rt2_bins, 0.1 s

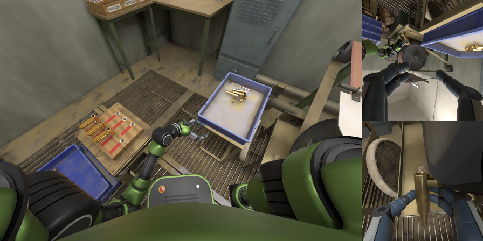R 197 -660 477, 50 -45 -74, -67 -75 0, 20, tips 0 -19 145, 12 19 146, -12 18 146. L 393 -149 694, -5 -94 -35, 100 -5 -3, 51, tips 0 35 145, 12 -34 146, -12 -33 147. Base. Head -4 58. Camera 100 -7 1284, 53 -4 -85, -7 -100 0

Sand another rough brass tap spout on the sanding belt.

0 128 128 128 128 128 128 244 128 128 128 128 128 128 128 128 128 128 128 128 128 128 128 151 128 128 128 128 128 128 128 128 128 128 128 128 128 128
